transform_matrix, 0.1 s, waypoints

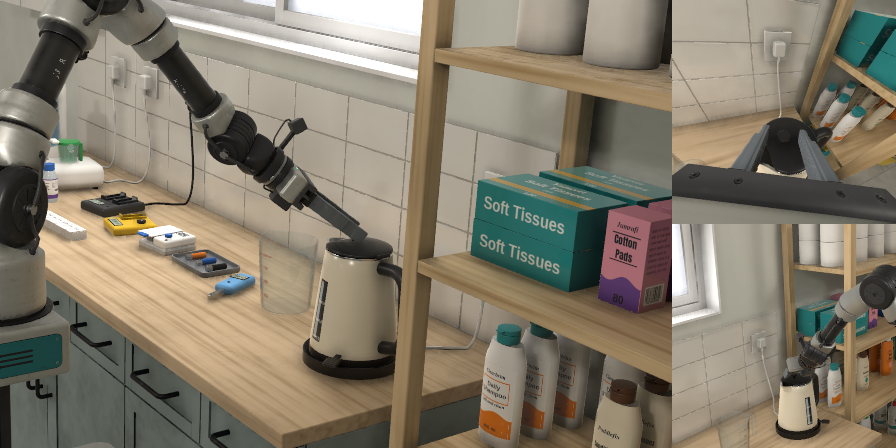R 661 -5 244, 73 -35 -59, -43 -90 0, 54. Camera -511 -1483 785, 58 76 -27, 80 -59 6
matrix: 0.534 -0.427 0.729 0.661 -0.251 -0.904 -0.346 -0.005 0.807 0.001 -0.590 0.244; gripper: 0.054

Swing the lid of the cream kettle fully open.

matrix: 0.533 -0.425 0.731 0.664 -0.250 -0.905 -0.344 -0.005 0.808 0.001 -0.589 0.241
